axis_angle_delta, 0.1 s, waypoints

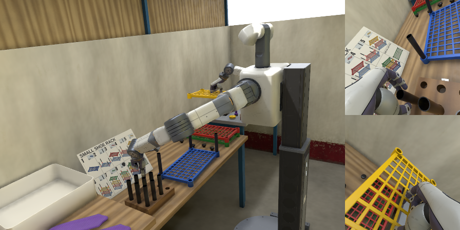R 550 -449 352, 0 0 -100, 100 2 0, 34, tips 15 11 124, 15 75 125, 6 45 63, -10 43 56, -22 42 51. L 544 432 140, 0 0 -100, -71 70 0, 28, tips 15 -25 124, 24 -68 125, 6 -69 125, -10 -40 66, -21 -39 59. Base. Camera -390 1325 848, 59 -75 -30, -80 -59 -10

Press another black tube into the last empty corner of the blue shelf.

right position: -0.1 0.0 0.1; gripper: 1.8; thumb: 0.1 1.7 -0.2; index: 0.1 -1.5 -0.2; middle: 0.0 0.0 0.0; ring: 0.0 0.0 0.0; little: 0.1 -0.1 0.0
left position: 0.0 0.0 -0.1; gripper: 2.1; thumb: 0.0 -0.4 0.0; index: 0.0 0.5 0.0; middle: 0.0 0.4 0.0; ring: 0.0 0.0 -0.1; little: -0.1 0.0 0.0
base: 0.0 0.0 0.0
